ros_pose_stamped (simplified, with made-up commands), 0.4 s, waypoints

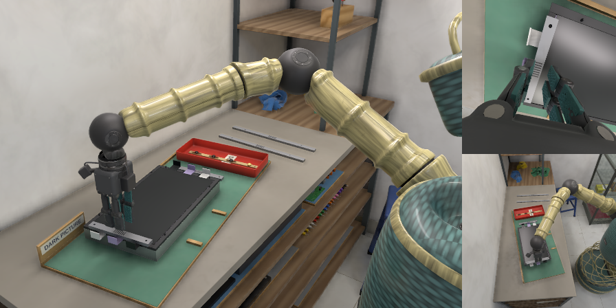R 773 152 102, 0 1 -100, 22 -98 -1, 26. Camera 29 712 741, 52 -72 -46, -80 -59 1
pose: {position: {x: 0.7733, y: 0.1520, z: 0.1015}, orientation: {x: -0.994, y: -0.109, z: 0.000, w: 0.004}}
gripper: {position: 0.0258}

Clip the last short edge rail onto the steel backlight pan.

pose: {position: {x: 0.8044, y: 0.0144, z: 0.1111}, orientation: {x: -0.994, y: -0.109, z: 0.001, w: 0.004}}
gripper: {position: 0.0338}
